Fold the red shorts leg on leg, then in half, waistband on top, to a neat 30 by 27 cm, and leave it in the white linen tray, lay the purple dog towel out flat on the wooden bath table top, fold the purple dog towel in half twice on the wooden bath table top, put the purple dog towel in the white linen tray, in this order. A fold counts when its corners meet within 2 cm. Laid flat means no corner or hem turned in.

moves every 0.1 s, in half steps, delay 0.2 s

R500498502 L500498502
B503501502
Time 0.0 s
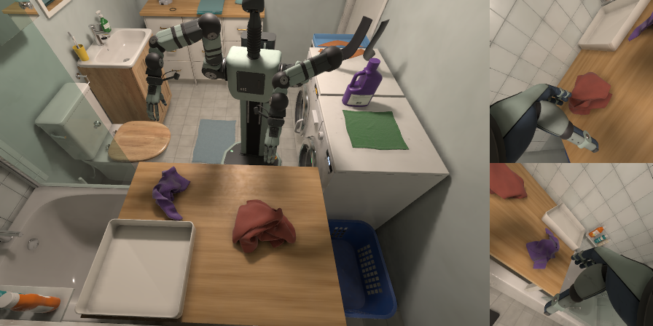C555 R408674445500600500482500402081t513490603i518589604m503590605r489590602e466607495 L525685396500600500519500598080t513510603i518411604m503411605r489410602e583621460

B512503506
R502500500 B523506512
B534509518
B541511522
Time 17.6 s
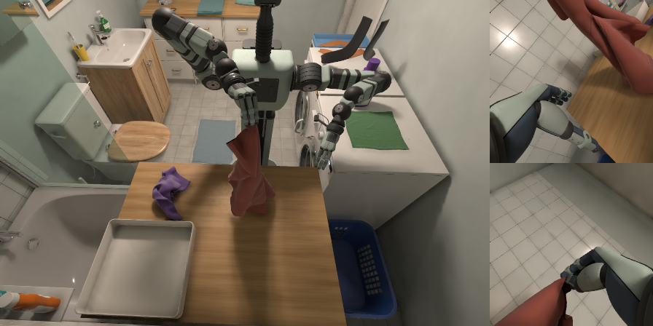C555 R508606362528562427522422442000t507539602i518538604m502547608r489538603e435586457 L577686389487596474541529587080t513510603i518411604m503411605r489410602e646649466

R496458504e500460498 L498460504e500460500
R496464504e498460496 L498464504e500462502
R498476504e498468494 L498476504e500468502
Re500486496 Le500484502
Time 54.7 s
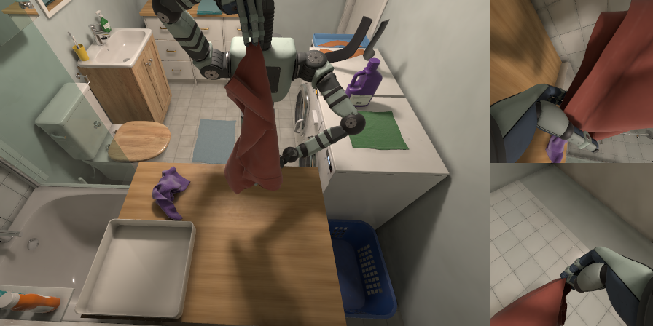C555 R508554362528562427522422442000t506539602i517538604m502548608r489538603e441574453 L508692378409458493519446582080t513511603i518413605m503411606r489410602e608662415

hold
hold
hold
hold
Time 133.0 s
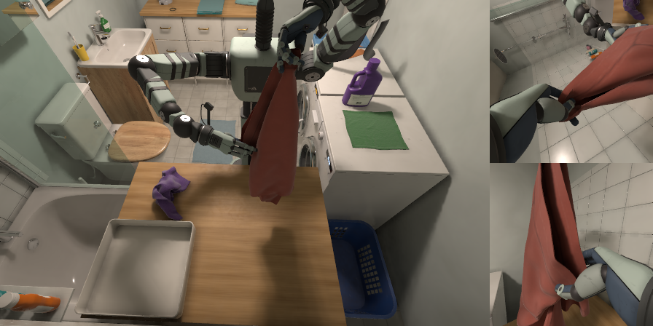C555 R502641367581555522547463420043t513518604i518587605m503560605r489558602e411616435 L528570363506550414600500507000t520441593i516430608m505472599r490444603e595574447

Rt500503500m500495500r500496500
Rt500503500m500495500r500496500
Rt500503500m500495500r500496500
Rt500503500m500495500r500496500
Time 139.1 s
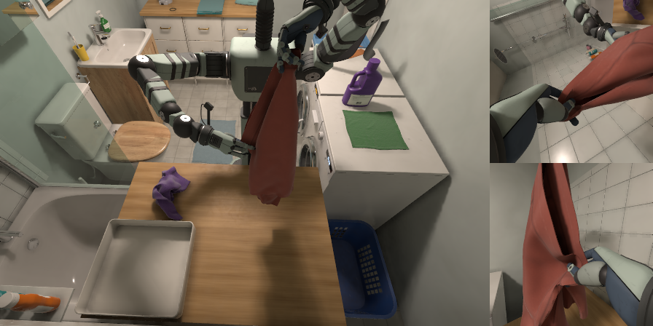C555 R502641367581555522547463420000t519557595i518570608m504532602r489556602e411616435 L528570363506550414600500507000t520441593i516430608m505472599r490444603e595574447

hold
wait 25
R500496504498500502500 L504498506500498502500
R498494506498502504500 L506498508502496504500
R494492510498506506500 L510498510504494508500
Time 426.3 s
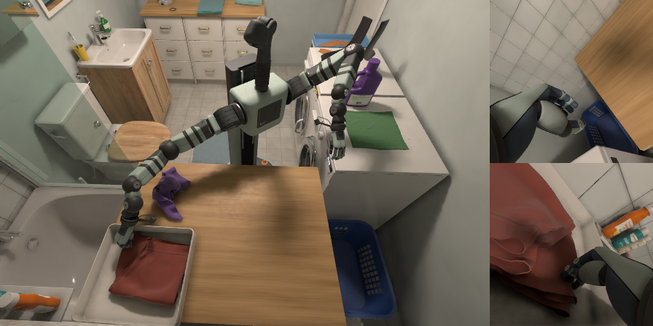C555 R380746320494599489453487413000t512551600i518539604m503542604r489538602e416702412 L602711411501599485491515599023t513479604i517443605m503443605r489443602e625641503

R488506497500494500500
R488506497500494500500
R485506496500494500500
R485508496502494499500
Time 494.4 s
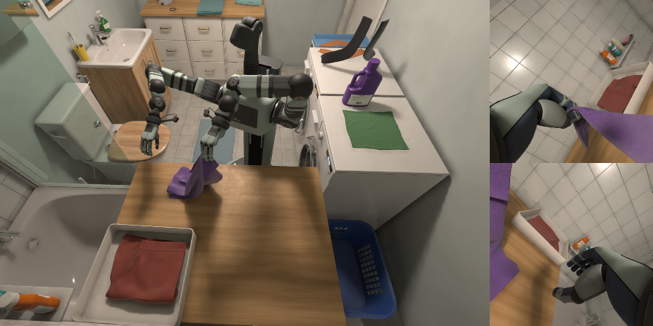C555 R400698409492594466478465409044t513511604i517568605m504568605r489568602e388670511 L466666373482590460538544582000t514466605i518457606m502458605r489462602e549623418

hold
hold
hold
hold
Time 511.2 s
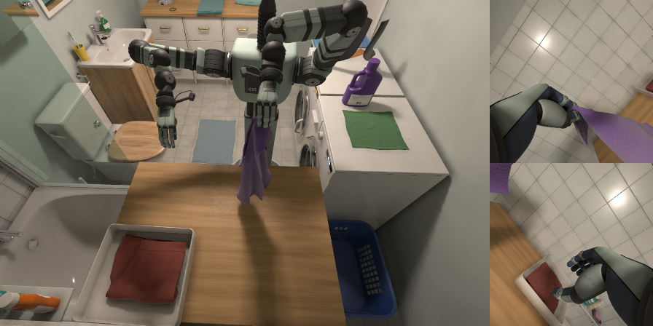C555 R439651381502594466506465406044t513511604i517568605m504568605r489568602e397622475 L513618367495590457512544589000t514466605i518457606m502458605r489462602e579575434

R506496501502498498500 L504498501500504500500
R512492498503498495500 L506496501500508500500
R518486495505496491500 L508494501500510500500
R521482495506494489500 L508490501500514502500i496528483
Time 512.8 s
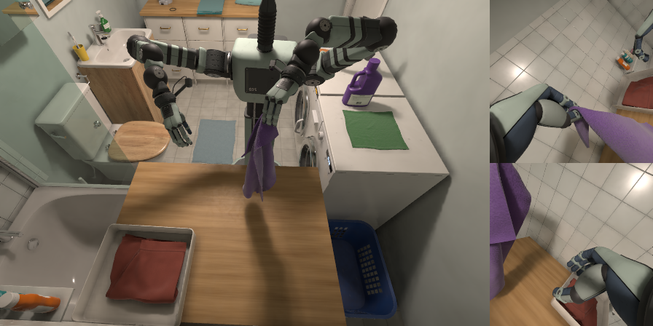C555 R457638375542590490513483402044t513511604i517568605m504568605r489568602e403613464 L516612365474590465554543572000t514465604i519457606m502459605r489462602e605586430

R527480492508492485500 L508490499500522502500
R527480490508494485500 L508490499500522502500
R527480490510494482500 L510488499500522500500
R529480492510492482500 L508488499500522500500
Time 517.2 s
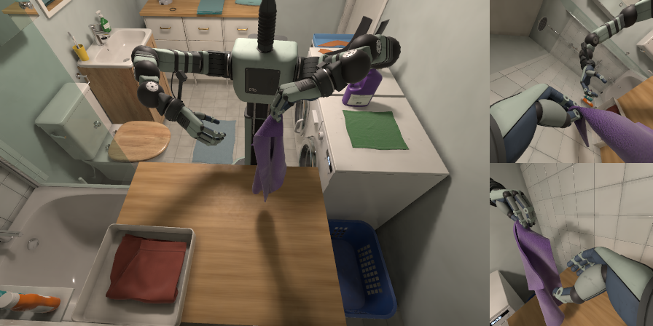C555 R482620366579555527533500405044t513511604i517568605m504568605r489568602e413612444 L521603361457590490587544521000t514465604i519456606m503459605r489462602e608595422

hold
hold
hold
hold
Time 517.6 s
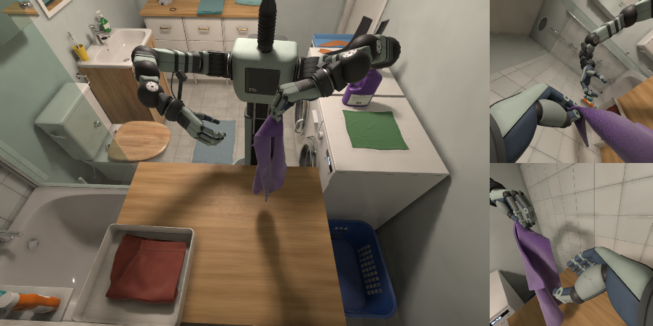C555 R482620366579555527533500405044t513511604i517568605m504568605r489568602e413612444 L521603361457590490587544521000t514465604i519456606m503459605r489462602e608595422

hold
hold
hold
hold
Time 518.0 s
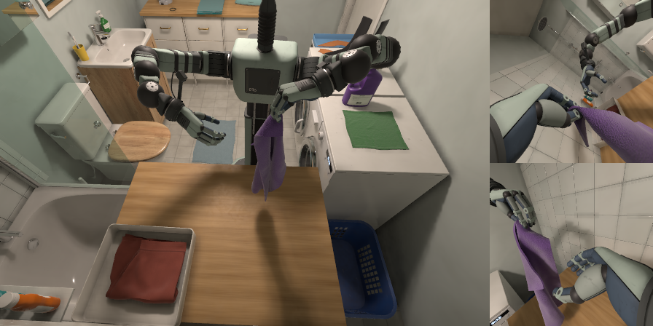C555 R482620366579555527533500405044t513511604i517568605m504568605r489568602e413612444 L521603361457590490587544521000t514465604i519456606m503459605r489462602e608595422

hold
hold
hold
hold
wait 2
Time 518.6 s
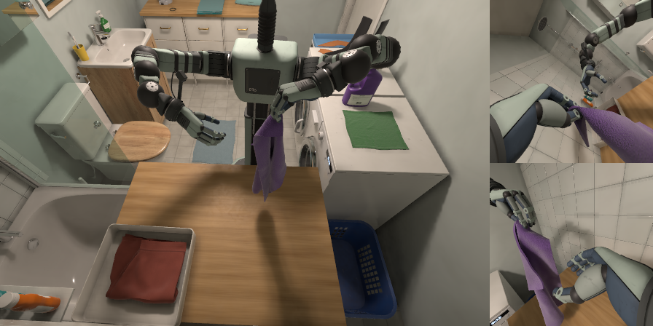C555 R482620366579555527533500405044t513511604i517568605m504568605r489568602e413612444 L521603361457590490587544521000t514465604i519456606m503459605r489462602e608595422

R502500502500500498500
R504510499
R506526497
R507544491500502498500
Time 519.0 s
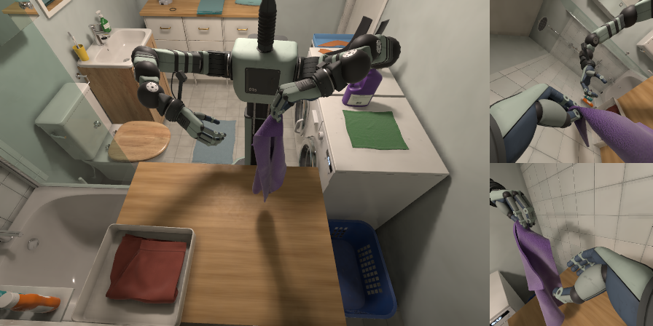C555 R482621366580554527533500405044t513511604i517568605m504568605r489568602e413612443 L521603361457590490587544521000t514465604i519456606m503459605r489462602e608595422

R508558487
R512570484502504498500e497542480
R514580482502504498500
R514584482499504496500
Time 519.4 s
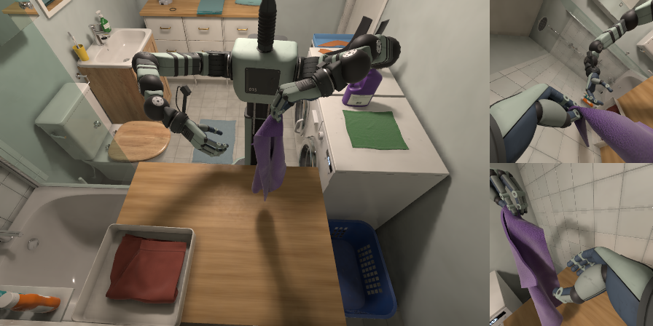C555 R484634363581553526531500405044t513511604i517568605m504568605r489568602e412619441 L521603361457590490587544521000t514465604i519456606m503459605r489462602e608595422

R516584482499504496500
R513582480502504498500
R513582480502504498500
R513584480499504496500
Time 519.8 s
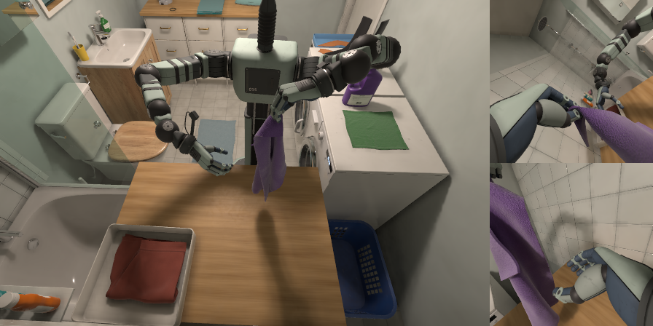C555 R487653357583551524528500404044t513511604i517568605m504568605r489568602e413628437 L521603361457590490587544521000t514464604i519456606m503459605r489462602e608595422

R516584482499504496500
R513584480501504496500
R513584480502504498500
R513582480500504498500
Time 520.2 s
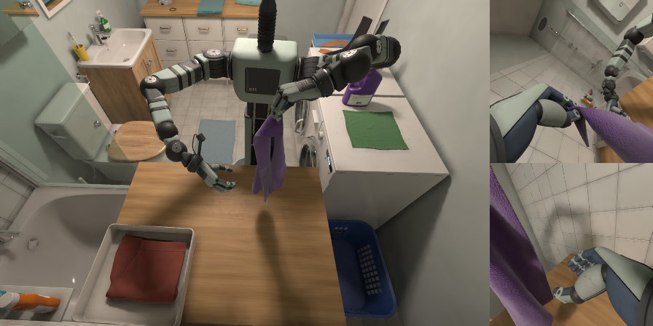C555 R490672352585548522526500403044t513511604i517568605m504568605r489568602e416638432 L521603361457590490587544521000t514464604i519456606m503459605r489462602e608595422

R514580482499504496500
R514574484499504496500e529556480
R512564486500504498500
R506548489
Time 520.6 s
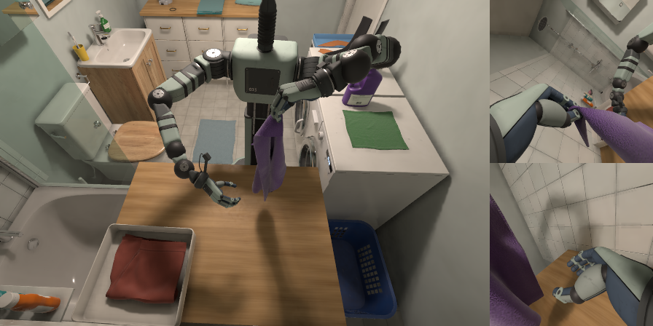C555 R493689347586546520523500403044t513511604i517568605m504568605r489568602e421648427 L521603361457590490587544521000t514464604i519456606m503459605r489462602e608595422

R505532493500502500500
R504516499
hold
hold
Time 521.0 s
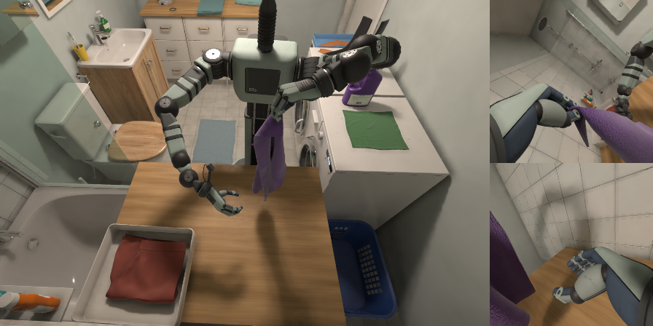C555 R494698345587546519522500402044t513511604i517568605m504568605r489568602e424653426 L521603361457590490587544521000t514464604i519456606m503459605r489462602e608595422

hold
hold
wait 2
Le494512485
Le491518479
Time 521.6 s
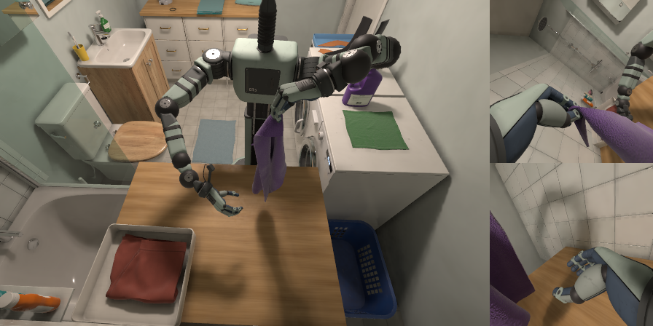C555 R494698345587546519521500402044t513511604i517568605m504568605r489568602e425653426 L521603361457590490587544521000t514464604i519456606m503459605r489462602e608595422

Le491516481
Le490512483
R503498504 L503498506500502500500
R505498507 L503498508500506500500
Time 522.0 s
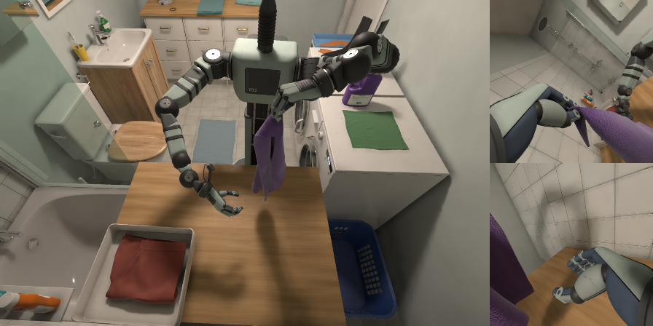C555 R494698345587546519521500402044t513511604i517568605m504568605r489568602e425653426 L521603361457590490587544521000t514464604i519456606m503459605r489462602e607598418

R508500511502498498500 L503498510500508500500
R510502513502496498500 L506498511500512500500
R512502514 L508498513500516500500
R516502516500496500500 L508498515500518500500
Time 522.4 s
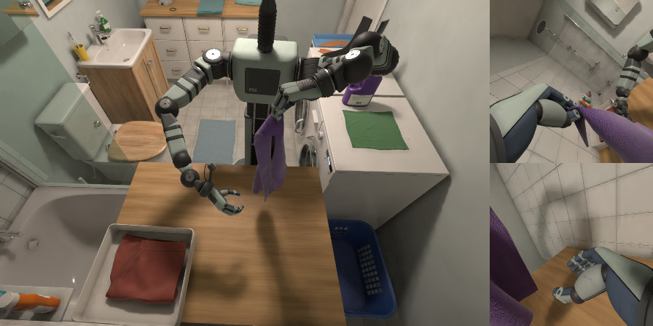C555 R496698347587545521523500403044t513511604i517568605m504568605r489568602e424654426 L522603363457590493589544516000t514464604i519456606m503459605r489462602e607598418

R516502516500494498500 L506498515500518500500
R516502516 L506498515500518500500
R514504516500496498500 L506500515500518500500
R515502518500494500500 L508500515500518500500
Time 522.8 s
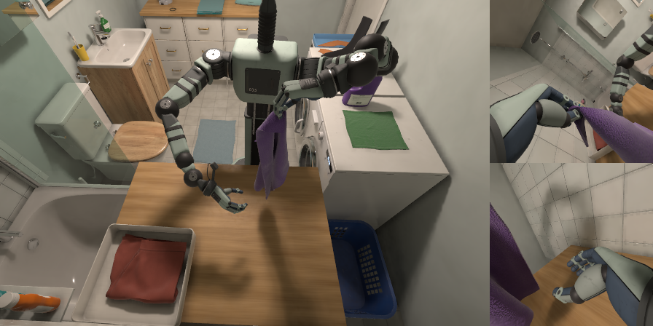C555 R499699350587544523526500403044t513511604i517568605m504568605r489568602e425654426 L523603365456590499590544503000t514464604i519456606m503459605r489462602e606598418

R517502518500494500500 L508500515500518500500
R516502516500496498500 L508498515500518500500
R516504516500496498500 L507498517500518500500
R516502516500496498500 L507498517498518500500
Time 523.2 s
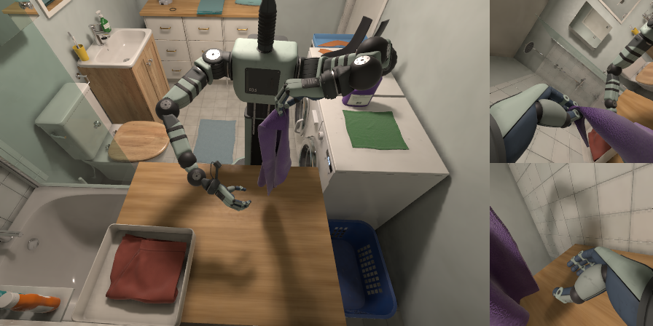C555 R502700353586543527530500404044t513511604i517568605m504568605r489568602e425655426 L525603368456590505589544491000t514464604i519456606m503460604r489462602e605598417

R515502518502496500500 L506498515500518500500
R515502518502494500500 L506498515500518500500
R514502516500494498500 L506500515500518500500
R516504516500496498500 L506500515500518498500
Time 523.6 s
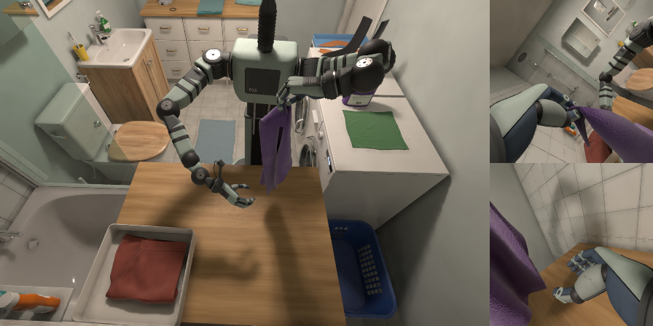C555 R506700356585543530533500406044t513511604i517568605m504568605r489568602e425655425 L527603371457590510587544479000t515464604i519456606m503460604r489462602e603598417

R516504516500496500500 L506500515500518498500
R514502516500496500500 L507498517500518500500
R512500516500496498500 L506500515500516500500e479496493
R512502514500496498500 L506500513500514500500e477494493
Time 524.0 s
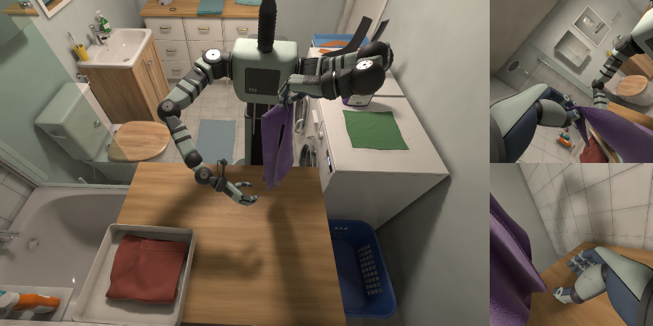C555 R509702359585542533536500407044t513511604i517568605m504568605r489568602e426656425 L528603374460590516584543467000t515464604i519456606m503460604r489462602e601597416

R510502511 L504498512500512500500e481496495
R507500509500498500500 L501498508500508500500e483498494
L501498506500504500500e487498496
hold
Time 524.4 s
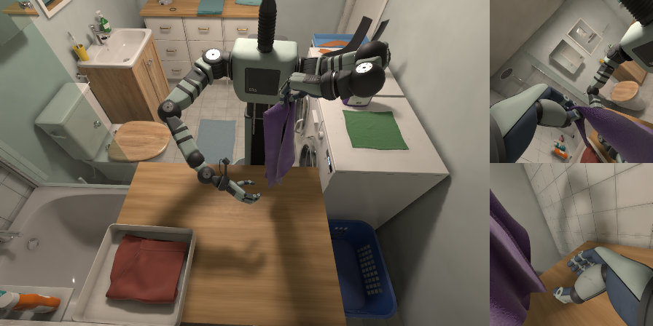C555 R511702361584541535538500408044t513511604i517568605m504568605r489568602e426657425 L529603376461590519581543460000t515464604i519456606m503460604r489462602e598596415

L501500504
hold
hold
hold
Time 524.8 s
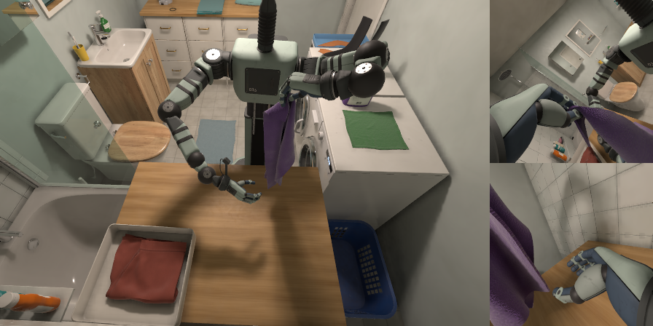C555 R512702361584541535538500408044t513511604i517568605m504568605r489568602e426657425 L529603376461590519581543460000t515464604i519456606m503460604r489462602e598596415

hold
hold
hold
hold
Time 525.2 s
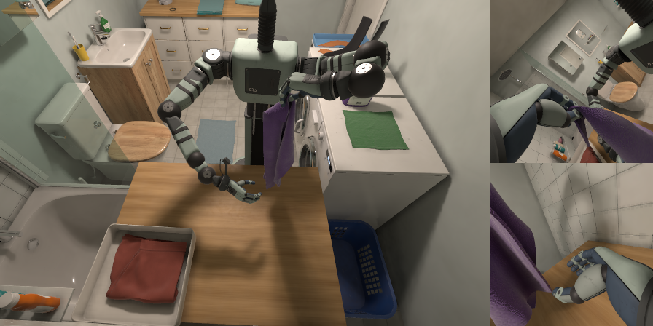C555 R512702361584541535538500408044t513511604i517568605m504568605r489568602e426657425 L529603376461590519581543460000t515464604i519456606m503460604r489462602e598596415

hold
hold
hold
hold
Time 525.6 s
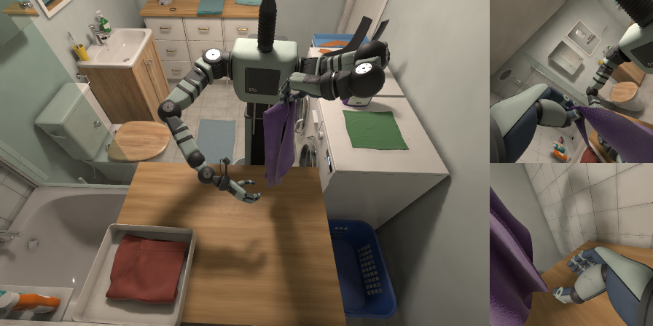C555 R512702361584541535538500408044t513511604i517568605m504568605r489568602e426657425 L529603376461590519581543460000t515464604i519456606m503460604r489462602e598596415

hold
hold
hold
hold
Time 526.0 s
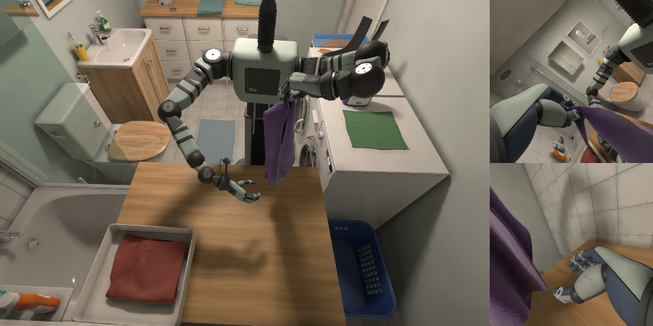C555 R512702361584541535538500408044t513511604i517568605m504568605r489568602e426657425 L529603376461590519581543460000t515464604i519456606m503460604r489462602e598596415

hold
hold
hold
hold
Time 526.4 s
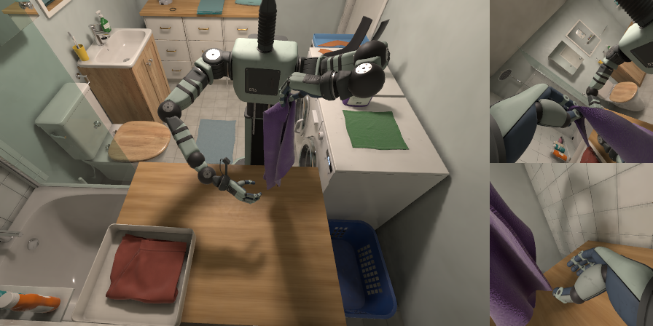C555 R512702361584541535538500408044t513511604i517568605m504568605r489568602e426657425 L529603376461590519581543460000t515464604i519456606m503460604r489462602e598596415

hold
hold
hold
hold
